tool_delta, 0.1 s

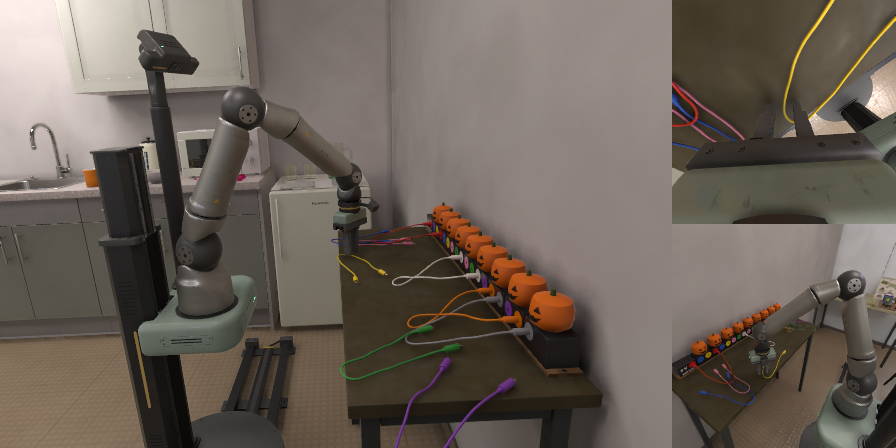R 28 397 1165, 0 100 0, -60 0 -80, 25. Base. Camera 418, -1 26 97, 100 5 0

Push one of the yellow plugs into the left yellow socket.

R499501469500500500500 B500500500
